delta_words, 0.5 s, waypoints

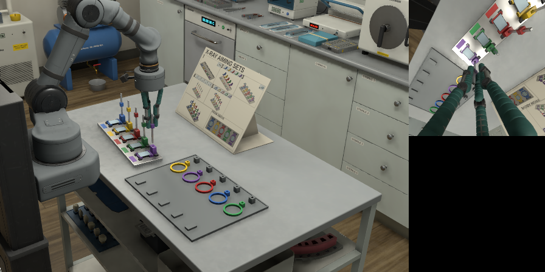R -167 817 1636, 1 100 0, -50 0 87, 16. Base. Camera 951, 1 47 88, 100 -2 0

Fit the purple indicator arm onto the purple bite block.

R down 12 tipaway 0 close 4 B500500500
